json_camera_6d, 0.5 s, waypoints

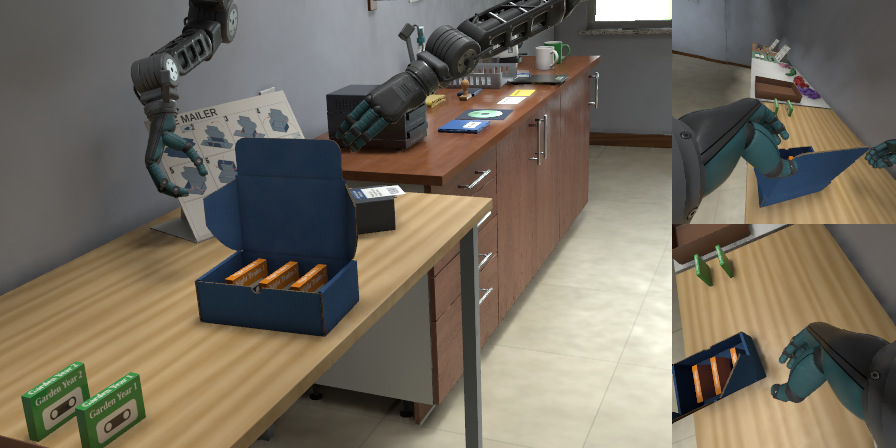R -275 -83 1695, 73 68 2, -67 73 -16, 36, tips 15 21 124, 21 73 126, 4 72 125, -12 73 121. L 24 -159 1525, -64 59 49, 38 -31 87, 36, tips 15 -21 124, 21 -72 125, 3 -72 125, -13 -73 122. Base. Camera 644, -7 -95 -31
{"right": {"position": [-0.275, -0.083, 1.695], "rotation": [0.119, -0.105, -0.987, -0.670, 0.725, -0.158], "gripper": 0.036, "thumb": [0.015, 0.021, 0.124], "index": [0.021, 0.073, 0.126], "middle": [0.004, 0.072, 0.125], "ring": [-0.012, 0.073, 0.121]}, "left": {"position": [0.024, -0.159, 1.525], "rotation": [-0.663, -0.748, 0.025, 0.383, -0.311, 0.870], "gripper": 0.036, "thumb": [0.015, -0.021, 0.124], "index": [0.021, -0.072, 0.125], "middle": [0.003, -0.072, 0.125], "ring": [-0.013, -0.073, 0.122]}, "base": [0.000, 0.000, 0.000]}

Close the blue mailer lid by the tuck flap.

{"right": {"position": [-0.275, -0.083, 1.695], "rotation": [0.120, -0.105, -0.987, -0.670, 0.726, -0.159], "gripper": 0.068, "thumb": [0.015, -0.013, 0.123], "index": [0.015, 0.106, 0.123], "middle": [0.006, 0.044, 0.079], "ring": [-0.010, 0.039, 0.071]}, "left": {"position": [0.024, -0.159, 1.525], "rotation": [-0.663, -0.748, 0.026, 0.384, -0.310, 0.870], "gripper": 0.036, "thumb": [0.015, -0.021, 0.124], "index": [0.021, -0.072, 0.125], "middle": [0.003, -0.072, 0.125], "ring": [-0.013, -0.072, 0.122]}, "base": [0.000, 0.000, 0.000]}
